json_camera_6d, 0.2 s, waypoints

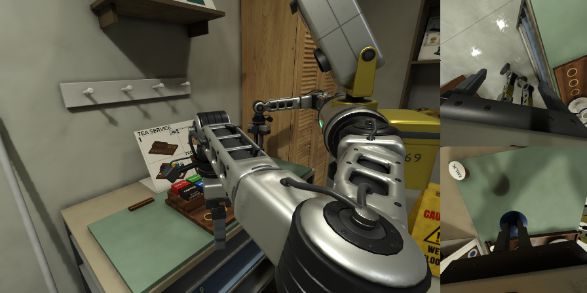R 203 -1 1173, 4 95 31, 77 17 -62, 16. L -7 164 474, 4 95 31, -12 -31 94, 110. Base. Camera 501, -4 -95 -31
{"right": {"position": [0.203, -0.001, 1.173], "rotation": [0.640, -0.267, 0.720, 0.767, 0.171, -0.618], "gripper": 0.016}, "left": {"position": [-0.007, 0.164, 0.474], "rotation": [-0.992, 0.072, -0.101, -0.119, -0.309, 0.944], "gripper": 0.110}, "base": [0.000, 0.000, 0.000]}

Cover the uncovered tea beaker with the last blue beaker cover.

{"right": {"position": [0.183, -0.012, 1.111], "rotation": [0.640, -0.263, 0.722, 0.767, 0.166, -0.620], "gripper": 0.011}, "left": {"position": [-0.007, 0.164, 0.474], "rotation": [-0.992, 0.072, -0.101, -0.119, -0.309, 0.944], "gripper": 0.110}, "base": [0.000, 0.000, 0.000]}
